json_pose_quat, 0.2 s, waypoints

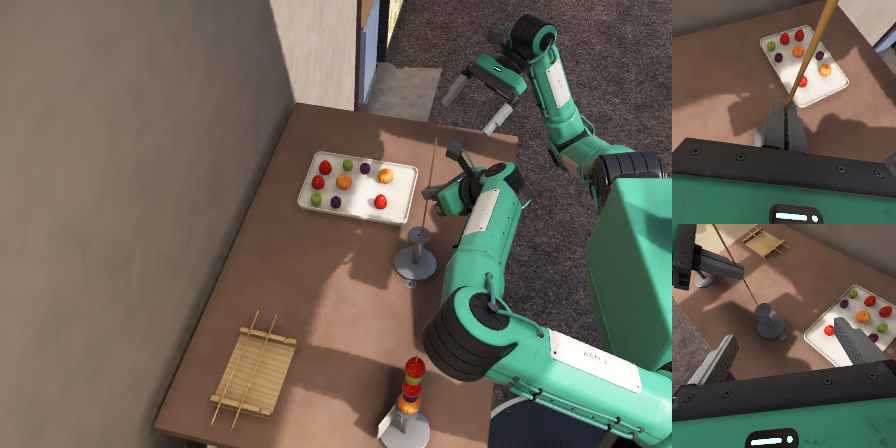R 349 -455 298, 62 52 -59, 64 -77 -1, 110. L 435 -277 245, 52 -57 -64, -74 -67 0, 2. Base. Camera 608 678 1228, 1 -66 -75, -100 -2 0
{"right": {"position": [0.349, -0.455, 0.298], "rotation": [0.155, -0.840, -0.301, -0.425], "gripper": 0.110}, "left": {"position": [0.435, -0.277, 0.245], "rotation": [0.172, 0.828, -0.367, 0.387], "gripper": 0.002}, "base": [0.000, 0.000, 0.000]}

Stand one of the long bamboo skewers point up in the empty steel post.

{"left": {"position": [0.438, -0.283, 0.237], "rotation": [0.171, 0.829, -0.367, 0.386], "gripper": 0.000}}
